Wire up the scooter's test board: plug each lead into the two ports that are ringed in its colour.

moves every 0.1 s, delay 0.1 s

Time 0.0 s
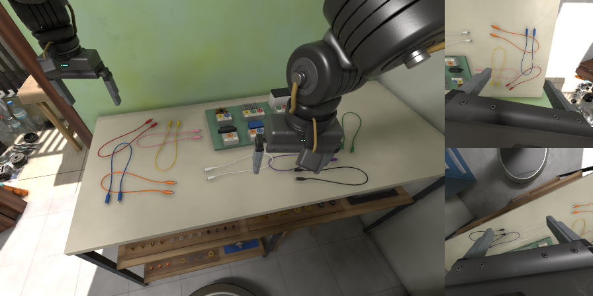C551 R532591311500600500400500501110e592507315 L418587362500600500400500501110e391505308

hold
B500500505
B500500518
L499500499 B500500537
B500500554
R496499500 B500500565
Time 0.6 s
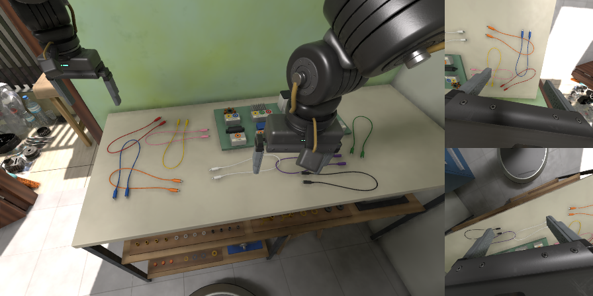C551 R532591311500600500400500501110e593507313 L418587362500600500400500502110e392505309

L496500499 B500500570
B500500568
R501500499 B500500561
B500500550
L503499500 B500500534
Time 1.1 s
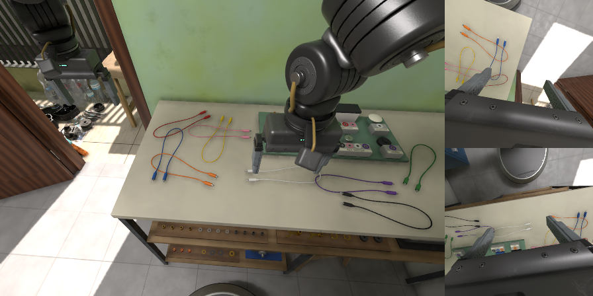C551 R532590311500600500400500501110e594507313 L418588362500600500400500501110e392505309

B501500514
R502500500 L503500501 B508500491
B519499470
R504501502 L505500504 B529499456
B531499455
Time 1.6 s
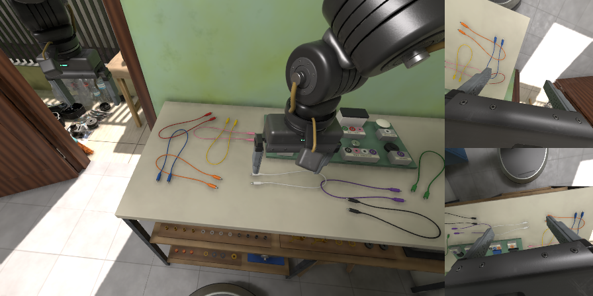C550 R532590312500600501400500501110e591507317 L418587363500600501400500502110e390505306

R502502504 B524499467
hold
L496497492
hold
hold
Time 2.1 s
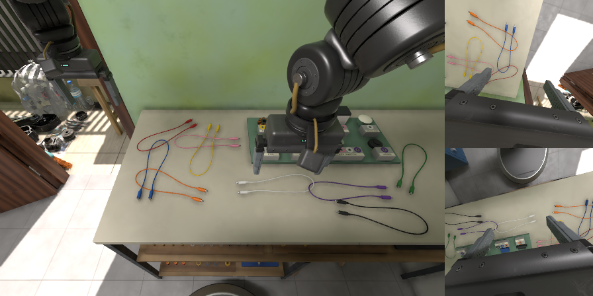C551 R532591310500600499400500501110e592507313 L418588361500600499400500501110e391505306

hold
hold
hold
R499500500 L500500500
hold
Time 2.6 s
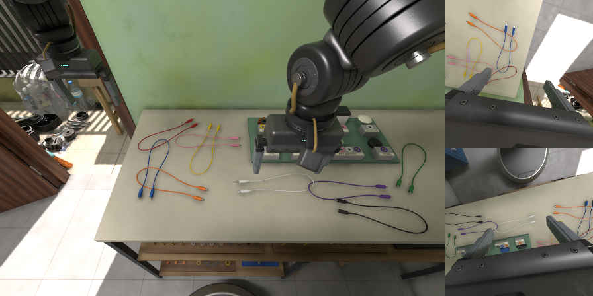C551 R532591311500600500400500501110e592507313 L418588362500600499400500502110e390505306

hold
hold
hold
R501503501 L501503502
R500508499e500508500 L500508499e500508500
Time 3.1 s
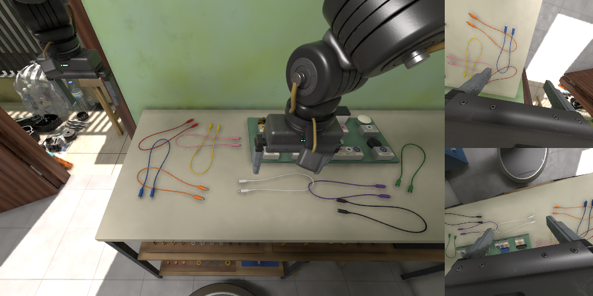C551 R532591311500600500400500501110e592507314 L418588362500600500400500502110e391505307

R499516498e500517500 L499515498e500517500
R500524499e500524500 L499524499e500524500
R500529501e499528502 L500530501e499528501
R500530501e499528502 L501531501e499528502
R500528500e499527501 L501528500e499527501
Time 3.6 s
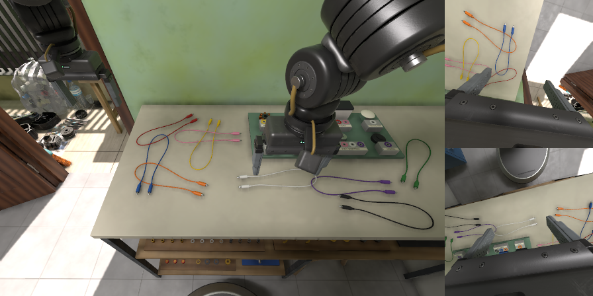C550 R532592311500600500400500501110e592508315 L418588362500600500400500502110e391506308

R500523500e500524499 L500523500e500524500
R500523499e501524500 L500522499e500524500
R500524500e500525500 L500524499e500524500
R500524500e500524500 L500524500e500524500
R500523501e500523499 L500523501e500523500
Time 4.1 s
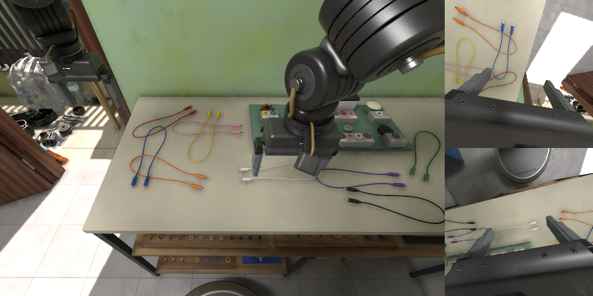C550 R532592311500600500400500501110e592507316 L418589362500600500400500501110e390505308

R500521500e501522499 L500521500e501522500
R500518499e501520497 L500518499e502520499
R500511499e501513497 L500511499e501514498
hold
hold
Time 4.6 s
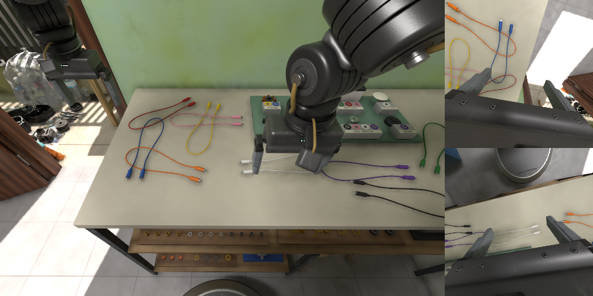C551 R532590311500600500400500501110e592507315 L418587362500600500400500501110e391505307

hold
hold
R501500501500501500500 L501501500500501500460
R501497502500504500500e502493495 L504498498500504500460
R501493505501510501500e504486490 L509496496500509500460
R502491510502521502500e507486489 L520498491500519500460
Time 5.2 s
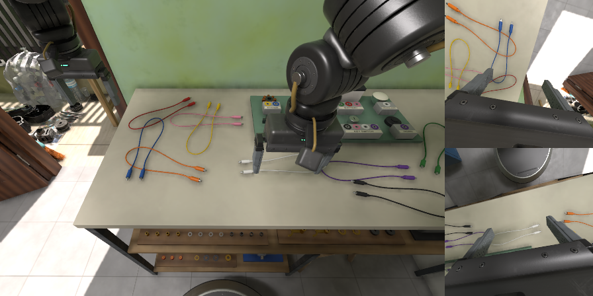C551 R532590311500600500400500503110e592506314 L419587362500600500400500503096e391505307

R504491515503533504500e511490489 L530503486500529500460
R505493520503541505500e513490488 L539509483500535500460
R506494523503545506500e514492489 L543512482500537500461
R506496525503546507500e514498493 L545515481500537500500
R505497525503547508500e515505497 L545517480500537500500
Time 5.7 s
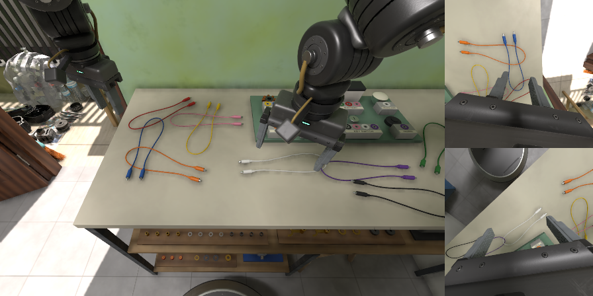C551 R534587319495600505414493551110e597501309 L432589356500600500411500545036e395503308

R506498526502546509500e515508498 L544519480500537500500
R506499526501546509500e514509499 L545519480499536500500
R506499527500546510500e514509499 L545520480499536499500
R506500526500546511500 L545521480500535499500
R506500527499546512500 L544523480500535499500
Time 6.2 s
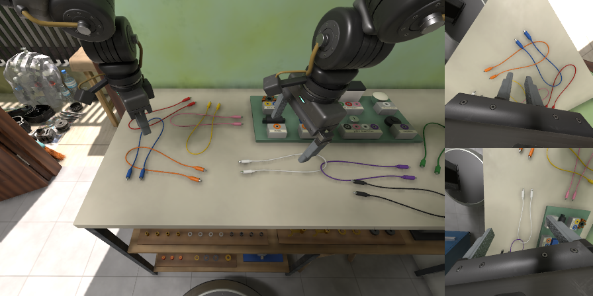C551 R537586331489598514474484595110e603504308 L453598346499600500451500587026e406503314

R506500526498545512500 L544524480500535500500
R506501527498545513500 L544525481500535500500e539509515
R506501526497544514500 L543527482500535500500e540510514
R505501523497541513500 L538527483500532500500e538512512
R505501520497536512500 L532526485500527499500e532514511
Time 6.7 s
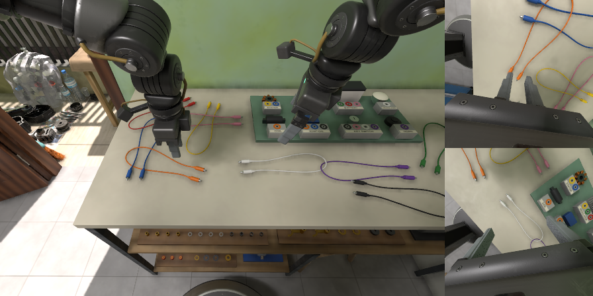C551 R540586343482596522547489588110e609510308 L473609337500600500506500600026e423507320

R503501515498526509500 L521522490500517499500
R502500510499515506500 L512517495500508499500
R500500505500507502500 L505511498
R500500502 L502504499
L500500499500500500500
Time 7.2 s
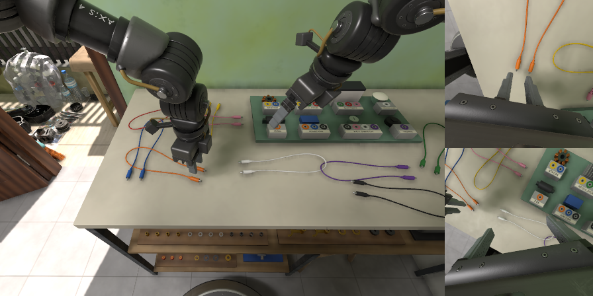C551 R541586350478594526577500563110e612514308 L483619333500600500532500595026e433513324

hold
hold
hold
R500498500499504502460 L500508499
R501496501497510503460 L501517498500501500500
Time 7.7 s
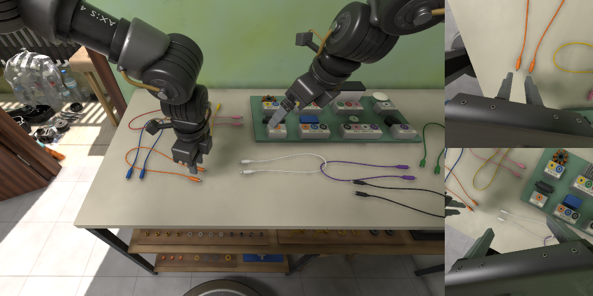C551 R541587350479594527578500563110e612513309 L483619333500600500532500595026e433513324

R502495501495522506460 L502528496
R503496502492532509460e502499498 L502533497
R503497502491540511460e503500498 L501534497500501500500
R504497502490543512460 L500529498
R505497502490545512473 L500521498
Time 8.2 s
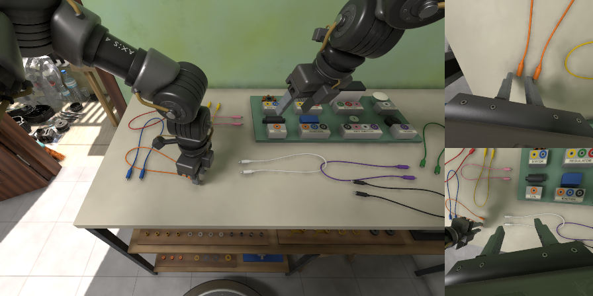C551 R542585350479594526596515523056e613513308 L484632331500600500534500594026e435522328

R506497502489545513500 L500513499501500500474
R506498502490544513500 L500507500
R505499503490544513500e504503498 L500505500500500500500
R505500503489544512500
R505500505489545512500e501496497
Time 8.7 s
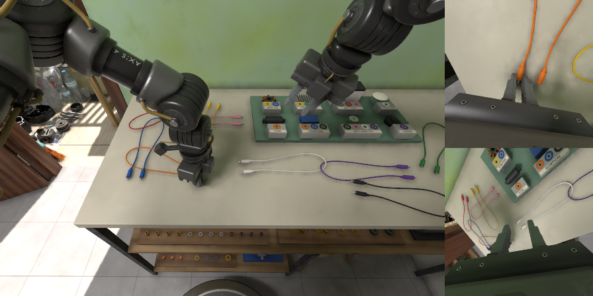C550 R545583352478594527581533452036e615515308 L484636331500600500534500594011e436526330

R505500504489545512500e502494496
R506500504489545512500e503495496
R506500504489545513500e504500497
R506500504489545513500
R506500504489545513500
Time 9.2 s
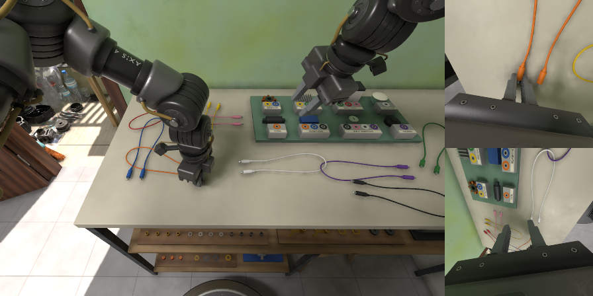C550 R548583353478594526521531407036e616514307 L484636331500600500534500594011e437526330

R505500504489545512500
R505500504489544512500e502501499
R505501504490544512500e501494496
R505500503491541511500e502494495
R504501503491536510500e502498497
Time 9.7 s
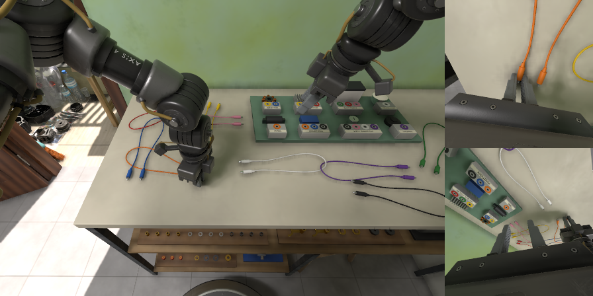C550 R550583354478594526449512415036e618516306 L484636331500600500534500594011e437526330

R503501503493526507500
R503501503495517505500
R502500502498508502500
hold
hold
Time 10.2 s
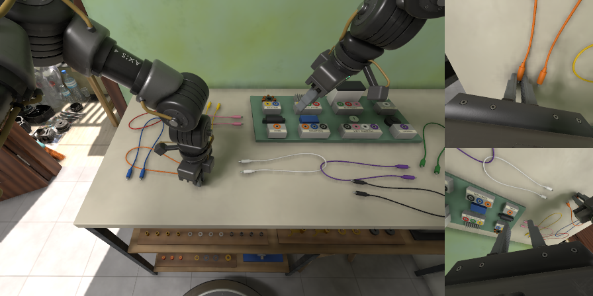C550 R551583355478594526424500435036e619515305 L484636331500600500534500594011e436526330

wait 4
R500502502
R500502503
hold
hold
hold
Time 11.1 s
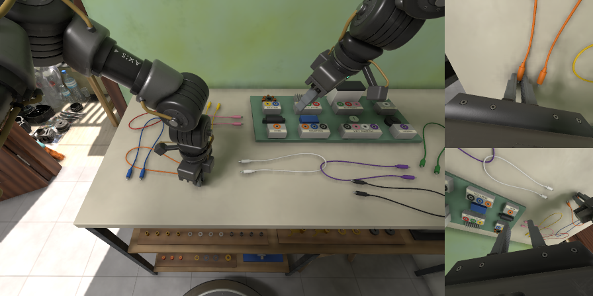C550 R551583355478594526424500435036e619515305 L484636331500600500534500594011e436526330

L500496502
L500485502e499485495
L500464502e495469489
L499446501500501499500e490457483
L498437502503507496500
L496437504506515492500
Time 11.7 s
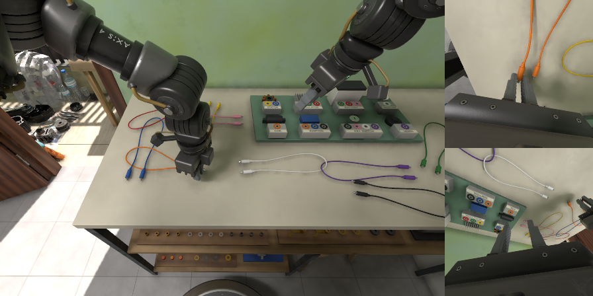C551 R551583355478594526424500435036e618515305 L484625331500600500534500594011e434517326

L496442506510525487500
L495447507514530484500
L495452507518533483500e439481473
L495454507521534484500
L495455508524534486500
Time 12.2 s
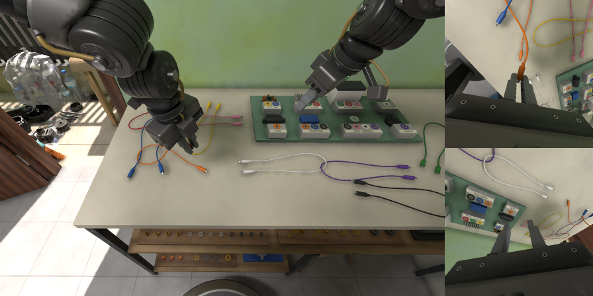C551 R551583355478594526424500435036e619515305 L482599334523597513564475573011e412501315

L496457508527533486500
R500500500 L495458508529532487500
L495459508531531489500
L495457508534529490500e448522473
L495457508537527491500e452525473
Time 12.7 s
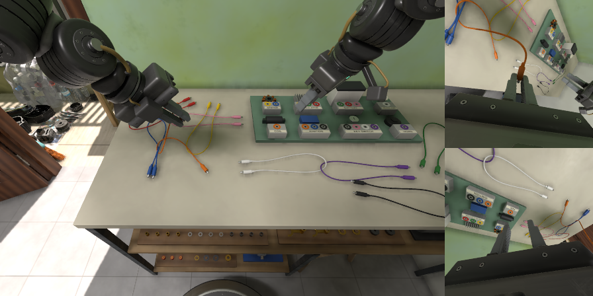C551 R551583355478594526424500435036e619515305 L480578338554578531579440514011e384505303

L495456507539524492500
L495456507540522493500
L495455508541519494500
L495453508541516495500
L495450508542513496500e478525484
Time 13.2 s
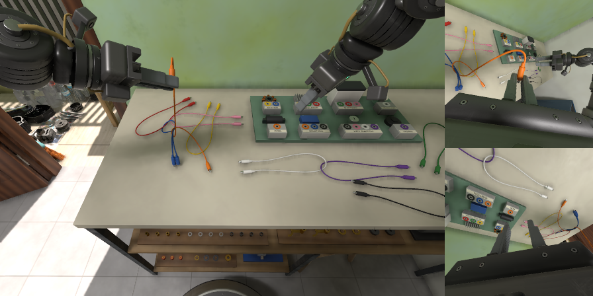C551 R551583355478594526424500435036e619515305 L478558341577546544564443448011e365518292

L496448507541510496500e483520487
L496445507540507497500e488515490
L496442507537505497500e492510493
L496436507528503498500
L497433506519502498500
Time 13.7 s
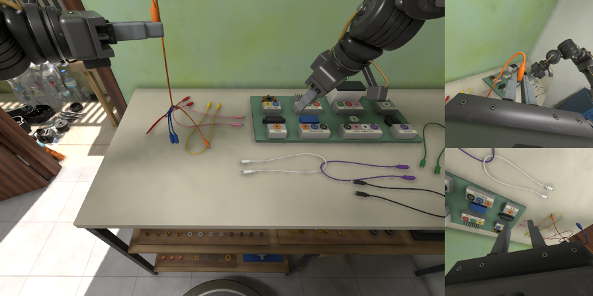C551 R551583355478594526424500435036e619515305 L475533345586510549550486415011e357526286

L498433504510501499500
L499441502e507475494
L499455500e507477494
L500471500
L500487500
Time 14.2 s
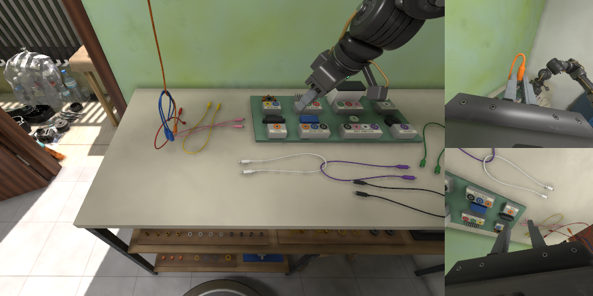C551 R551583355478594526424500435036e618515305 L474505347587500549549500413011e359518283

hold
L500500500
hold
hold
hold
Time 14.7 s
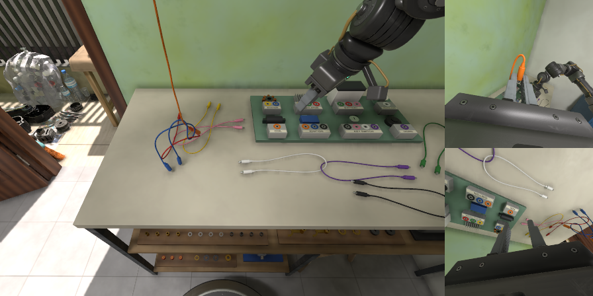C551 R551583355478594526424500435036e619515305 L474502347587500549549500413011e360516283

hold
hold
hold
hold
hold
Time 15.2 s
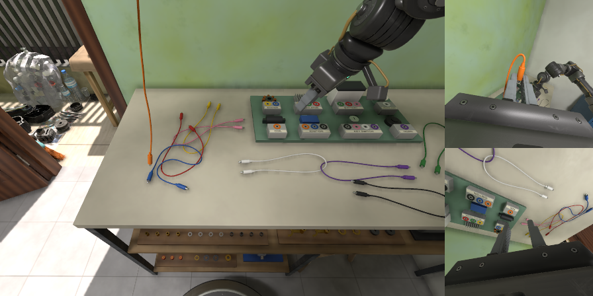C551 R551583355478594526424500435036e619515305 L474502347587500549549500413011e360516283

hold
hold
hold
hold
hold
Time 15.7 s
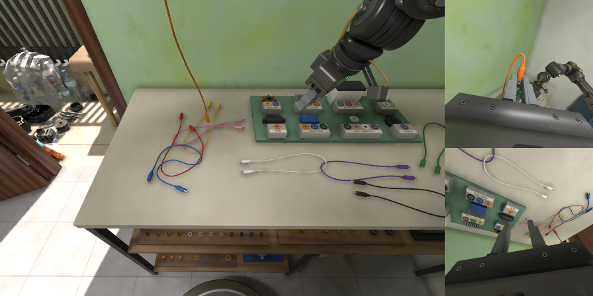C551 R551583355478594526424500435036e619515305 L474502347587500549549500413011e360516283

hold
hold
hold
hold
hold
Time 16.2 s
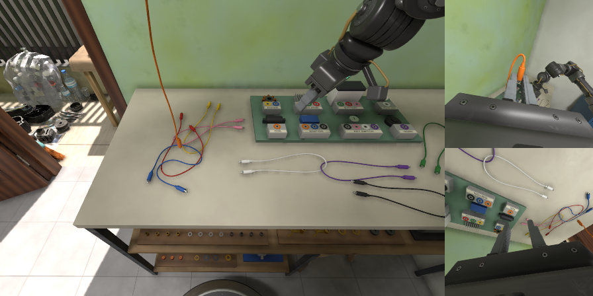C551 R551583355478594526424500435036e619515305 L474502347587500549549500413011e360516283

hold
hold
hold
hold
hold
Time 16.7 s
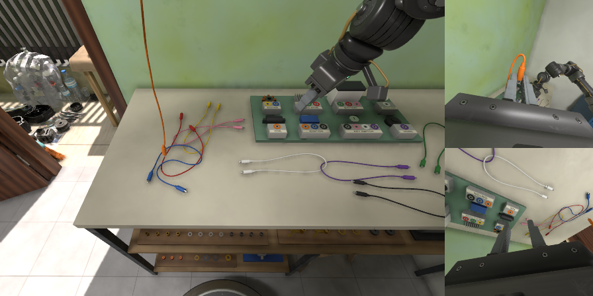C551 R551583355478594526424500435036e619515305 L474502347587500549549500413011e360516283

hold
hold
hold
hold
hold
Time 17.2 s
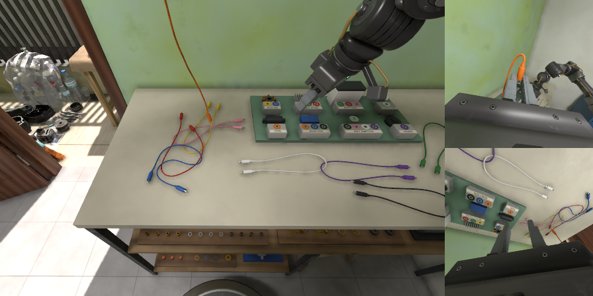C551 R551583355478594526424500435036e619515305 L474502347587500549549500413011e360516283

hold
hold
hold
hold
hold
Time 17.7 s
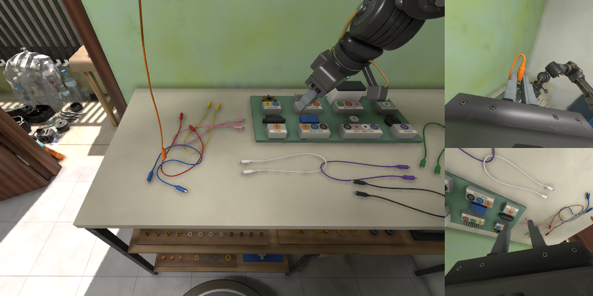C551 R551583355478594526424500435036e619515305 L474502347587500549549500413011e360516283

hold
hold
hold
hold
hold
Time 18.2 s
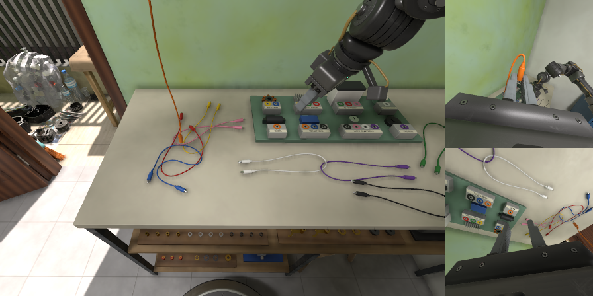C551 R551583355478594526424500435036e619515305 L474502347587500549549500413011e360516283

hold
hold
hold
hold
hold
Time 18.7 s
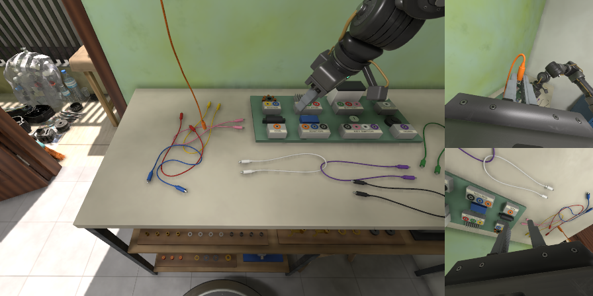C551 R551583355478594526424500435036e619515305 L474502347587500549549500413011e360516283

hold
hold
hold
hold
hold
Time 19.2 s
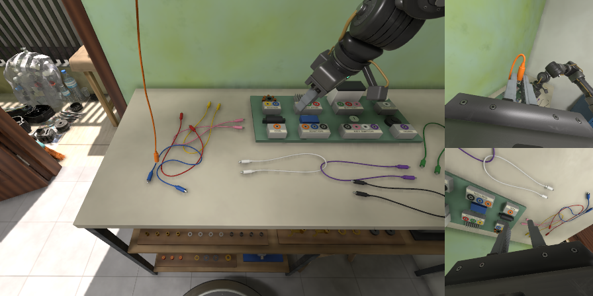C551 R551583355478594526424500435036e619515305 L474502347587500549549500413011e360516283

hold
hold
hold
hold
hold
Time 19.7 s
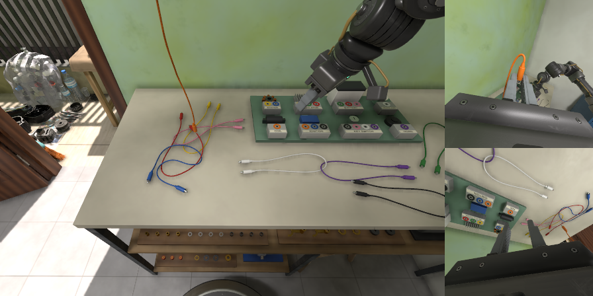C551 R551583355478594526424500435036e619515305 L474502347587500549549500413011e360516283

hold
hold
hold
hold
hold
